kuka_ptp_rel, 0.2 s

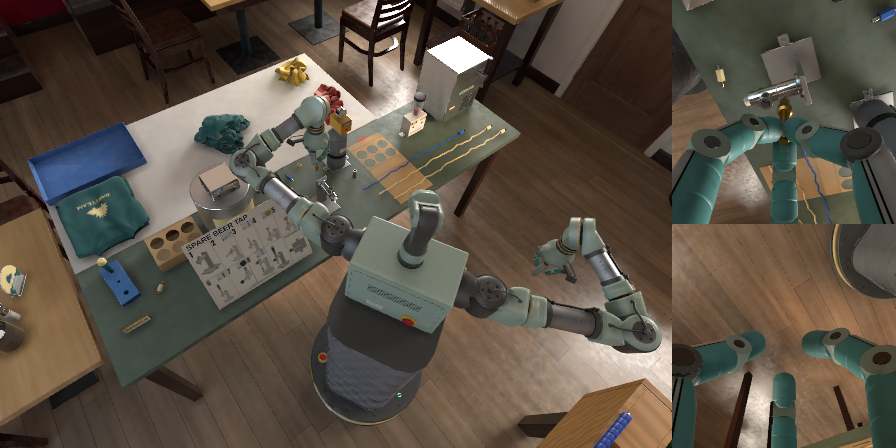R joints 96 85 -83 129 -125 124 91, 318 -409 265, 0 0 -100, 0 100 0, 31, tips 0 -24 147, 20 12 147, -20 12 146. L joints 98 79 -74 113 158 -144 -14, 366 443 330, 0 0 -100, 29 96 0, 1, tips 0 8 146, 7 -5 146, -8 -4 146. Torso joints 397. Base. Camera -475 7 1385, 49 20 -85, 42 -91 3

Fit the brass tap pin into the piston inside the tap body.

R: PTP_REL {A1 -0.10, A2 0.01, A3 -0.07, A4 -0.13, A5 0.00, A6 -0.17, A7 -0.05}
R: GRIP(30.6)
L: PTP_REL {A1 -4.26, A2 -1.98, A3 -0.67, A4 2.68, A5 -7.25, A6 7.86, A7 -12.77}
L: GRIP(5.1)
